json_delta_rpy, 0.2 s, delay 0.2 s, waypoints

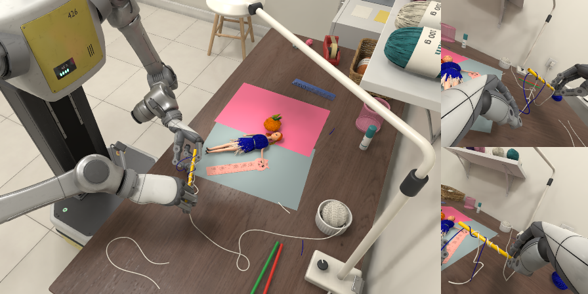R 620 -187 128, 24 34 -91, 92 23 33, 3, tips 17 41 134, 25 60 135, 7 61 135, -11 56 132. L 537 -70 69, 30 -81 -50, -94 -34 0, 0, tips 19 -46 121, 20 -56 122, 7 -48 68, -11 -47 60. Camera 904 -530 833, -31 58 -76, 88 48 0

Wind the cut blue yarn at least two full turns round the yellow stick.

{"right": {"position": {"x": 0.0, "y": 0.1, "z": 0.3}, "rotation": {"roll": -0.1, "pitch": -0.1, "yaw": -0.2}, "grip": 0.00, "thumb": {"thumb_x": -5.0, "thumb_y": 14.0, "thumb_z": -5.0}, "index": {"index_x": -1.0, "index_y": -8.4, "index_z": -2.9}, "middle": {"middle_x": -0.7, "middle_y": -5.4, "middle_z": -1.6}}, "left": {"position": {"x": -33.6, "y": -45.1, "z": 19.2}, "thumb": {"thumb_x": 2.4, "thumb_y": -23.4, "thumb_z": -12.7}, "index": {"index_x": 4.6, "index_y": 21.5, "index_z": -14.7}, "middle": {"middle_x": 0.0, "middle_y": 0.5, "middle_z": 0.4}, "ring": {"ring_x": 0.0, "ring_y": 0.7, "ring_z": 0.3}}}
